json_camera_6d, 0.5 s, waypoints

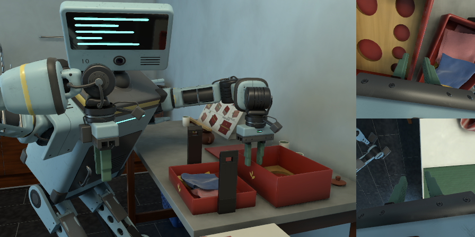R -169 121 765, 0 98 21, 46 19 -87, 41. L 245 139 1096, -1 98 22, -94 7 -33, 32. Base. Camera 479, 1 -98 -22
{"right": {"position": [-0.169, 0.121, 0.765], "rotation": [0.890, -0.101, 0.444, 0.456, 0.189, -0.870], "gripper": 0.041}, "left": {"position": [0.245, 0.139, 1.096], "rotation": [0.332, 0.211, -0.919, -0.943, 0.069, -0.325], "gripper": 0.032}, "base": [0.000, 0.000, 0.000]}

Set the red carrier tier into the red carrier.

{"right": {"position": [-0.169, 0.121, 0.765], "rotation": [0.890, -0.101, 0.444, 0.456, 0.189, -0.870], "gripper": 0.041}, "left": {"position": [0.244, 0.197, 1.108], "rotation": [0.332, 0.210, -0.919, -0.943, 0.068, -0.325], "gripper": 0.032}, "base": [0.000, 0.000, 0.000]}
